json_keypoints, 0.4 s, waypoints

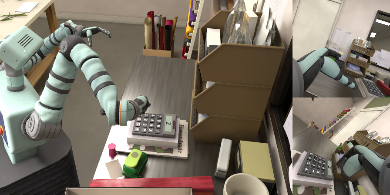R 372 -418 214, 37 15 -92, 86 34 39, 0, tips 18 37 67, 15 40 104, 5 36 63. L 477 86 255, -8 -97 -25, -94 16 -32, 81, tips 13 10 103, 18 -89 104, 3 -89 105. Camera -102 -1097 951, 45 63 -63, 81 -58 0
{"right": {"points": [328.5, -436.2, 324.1, 363.7, -421.8, 209.8, 380.9, -415.1, 217.7], "thumb": [18.1, 37.2, 67.3], "index": [14.6, 40.0, 104.2], "middle": [5.2, 36.3, 62.7]}, "left": {"points": [487.0, 202.0, 284.7, 430.3, 94.0, 239.4, 524.4, 78.1, 271.2], "thumb": [12.7, 10.3, 103.3], "index": [17.8, -89.0, 104.3], "middle": [3.4, -89.5, 105.3]}}

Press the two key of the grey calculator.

{"right": {"points": [324.8, -441.1, 326.6, 360.4, -428.0, 212.3, 377.5, -421.3, 220.2], "thumb": [18.0, 37.6, 67.6], "index": [14.3, 39.6, 104.4], "middle": [5.3, 36.7, 63.9]}, "left": {"points": [487.3, 202.1, 284.4, 430.6, 94.1, 239.0, 524.7, 78.2, 270.7]}}
